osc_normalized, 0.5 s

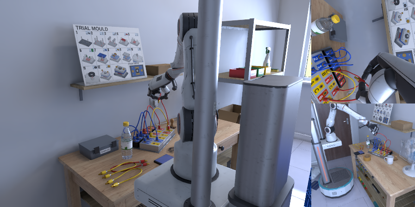R 610 -430 305, 31 -51 -80, 86 52 0, 0, tips 26 51 155, 26 80 156, 9 64 88, -15 62 79, -32 59 72. Base. Camera -335 634 641, 66 -71 -25, -74 -68 0

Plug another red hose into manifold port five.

[0.000, 0.000, 0.000, 0.000, 0.000, 0.000, 1.00, 0.000, 0.000, 0.000, 0.000, 0.000, 0.000, 0.000, 0.000, 0.000, 0.000, 0.000, 0.000, 0.000, 0.000, 0.000, 0.000, 0.000, 0.000]
